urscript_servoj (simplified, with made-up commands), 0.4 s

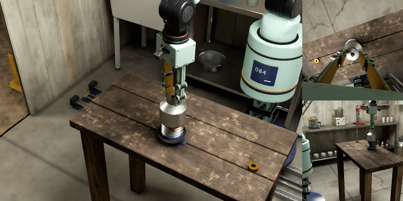R joints 11 33 98 0 48 15, 790 -144 223, 0 0 -100, -44 -90 0, 53. Torso joints 157. Camera 1777 396 1124, -65 -42 -64, -54 84 0
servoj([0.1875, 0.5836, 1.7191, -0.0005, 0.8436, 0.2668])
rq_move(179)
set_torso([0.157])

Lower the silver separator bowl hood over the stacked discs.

servoj([0.1876, 0.6053, 1.7422, -0.0003, 0.7984, 0.2668])
rq_move(192)
